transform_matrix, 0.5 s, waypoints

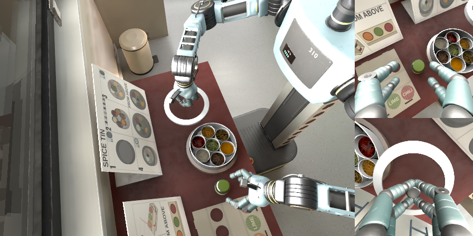R 498 -84 126, -1 0 -100, 53 -85 0, 0, tips 20 -4 129, 19 6 131, -19 4 128, -19 -6 129. L 470 301 151, 46 -32 -82, -57 -83 1, 60, tips 19 38 131, 19 -38 131, -19 -38 131, -19 38 131. Base. Camera 632 345 910, -8 -42 -90, -94 33 -7
right matrix: 0.849 0.529 -0.005 0.498 0.529 -0.849 0.000 -0.084 -0.005 -0.003 -1.000 0.126; gripper: 0.000; thumb: 0.020 -0.004 0.129; index: 0.019 0.006 0.131; middle: -0.019 0.004 0.128; ring: -0.019 -0.006 0.129
left matrix: 0.682 -0.565 0.464 0.470 -0.463 -0.825 -0.324 0.301 0.565 0.006 -0.825 0.151; gripper: 0.060; thumb: 0.019 0.038 0.131; index: 0.019 -0.038 0.131; middle: -0.019 -0.038 0.131; ring: -0.019 0.038 0.131
base: 0.000 0.000 0.000

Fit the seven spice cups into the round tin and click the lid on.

right matrix: 0.849 0.529 -0.005 0.465 0.529 -0.848 0.006 0.081 -0.001 -0.007 -1.000 0.126; thumb: 0.018 0.020 0.113; index: 0.019 -0.033 0.098; middle: -0.019 -0.029 0.102; ring: -0.019 0.030 0.101
left matrix: 0.682 -0.565 0.464 0.470 -0.463 -0.825 -0.324 0.301 0.566 0.006 -0.824 0.151; gripper: 0.061; thumb: 0.019 0.039 0.131; index: 0.019 -0.039 0.131
